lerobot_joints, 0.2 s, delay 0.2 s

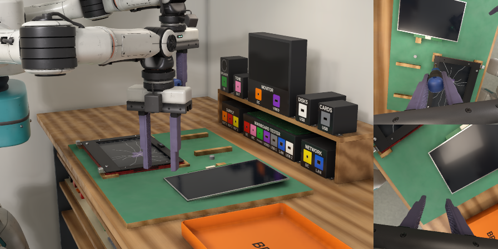R joints 104 71 -106 116 -87 85 -11, 394 -330 98, 0 0 -100, 82 -57 0, 50. L joints 101 -9 -89 55 -81 96 -3, 497 -85 190, 0 0 -100, -92 -40 0, 31. Torso joints 333. Base. Camera 112 -1463 489, 28 93 -25, 96 -29 -2
{"right_j1.pos": 103.9, "right_j2.pos": 70.8, "right_j3.pos": -106.3, "right_j4.pos": 116.3, "right_j5.pos": -87.2, "right_j6.pos": 85.0, "right_j7.pos": -10.7, "right_grip.pos": 39, "left_j1.pos": 100.8, "left_j2.pos": -8.7, "left_j3.pos": -88.6, "left_j4.pos": 54.5, "left_j5.pos": -81.1, "left_j6.pos": 95.9, "left_j7.pos": -2.5, "left_grip.pos": 24, "t1.pos": 332.8, "forward.pos": 0.0, "left.pos": 0.0, "turn_left.pos": 0.0}

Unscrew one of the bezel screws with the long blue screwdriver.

{"right_j1.pos": 103.9, "right_j2.pos": 70.8, "right_j3.pos": -106.3, "right_j4.pos": 116.2, "right_j5.pos": -87.2, "right_j6.pos": 85.0, "right_j7.pos": -10.8, "right_grip.pos": 39, "left_j1.pos": 101.4, "left_j2.pos": -8.5, "left_j3.pos": -90.4, "left_j4.pos": 54.9, "left_j5.pos": -79.4, "left_j6.pos": 94.6, "left_j7.pos": 47.4, "left_grip.pos": 0, "t1.pos": 332.6, "forward.pos": 0.1, "left.pos": 0.0, "turn_left.pos": 0.0}
